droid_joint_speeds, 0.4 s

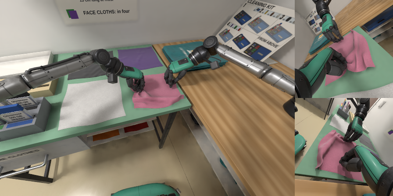R joints 79 53 -69 75 117 -72 -68, 566 -219 825, -3 12 -99, 13 98 12, 0, tips 14 50 122, 24 52 126, 3 55 125, -14 59 124, -31 60 112. L joints 88 26 -85 79 102 -49 -33, 560 -49 815, -2 -11 -99, -22 97 -10, 0, tips 17 -48 120, 21 -59 126, 4 -52 124, -12 -50 122, -28 -52 110. Torso joints 178. Base. Head -10 38. Camera 173 -15 1217, 63 -14 -76, -17 -98 4

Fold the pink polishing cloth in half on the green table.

[0.06, -0.04, -0.06, 0.08, -0.15, 0.01, 0.16, 0.38, 0.000, -0.057, 0.000, -0.003, 0.047, -0.001, 0.002, 0.041, -0.002, 0.005, 0.030, -0.006, 0.007, 0.036, -0.006, 0.00, 0.00, 0.00, 0.00, 0.00, 0.00, 0.00, 1.00, 0.000, 0.000, 0.000, 0.000, 0.000, 0.000, 0.000, 0.000, 0.000, 0.000, 0.000, 0.000, 0.000, 0.000, 0.000, 0.000, 0.000, 0.000, 0.000, 0.00, 0.00]
